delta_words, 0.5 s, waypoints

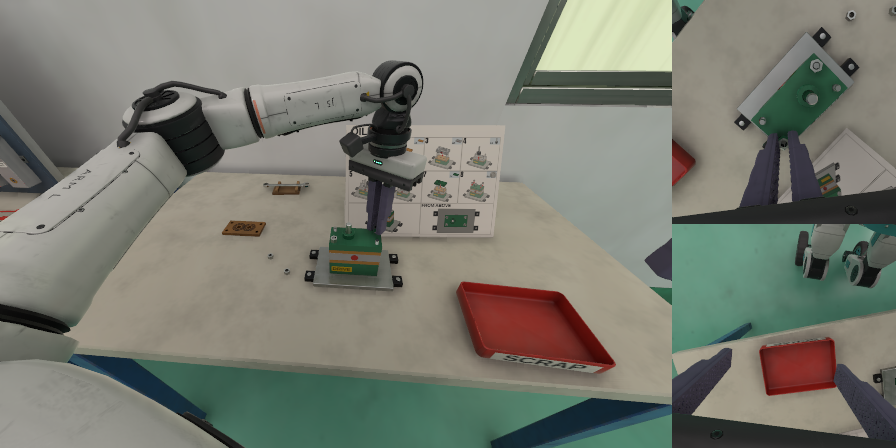R 370 156 112, -1 100 0, -92 -1 40, 128. L 88 304 378, 1 100 0, -74 1 67, 12. Base. Head 24 38. Camera 428, 0 62 78, 100 0 0

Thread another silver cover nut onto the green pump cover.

R left 1 near 1 tipaway 0 L left 1 up 5 tipleft 1 open 11 B500500500 E500500
